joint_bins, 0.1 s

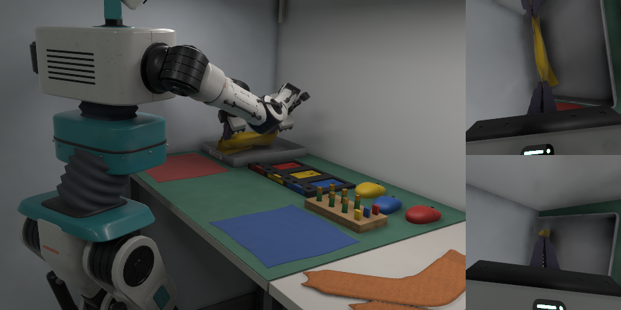R joints 61 10 -38 44 65 -53 41, 758 -70 82, 54 55 -64, -28 -60 -75, 3. L joints 93 -15 -117 60 66 -91 48, 583 11 81, 52 50 -70, -31 -65 -69, 3. Torso joints 341. Base. Camera -762 -920 474, 80 54 -27, 56 -83 2

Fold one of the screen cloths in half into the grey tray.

128 129 127 129 126 126 129 11 126 127 128 127 127 129 130 9 128 128 128 128
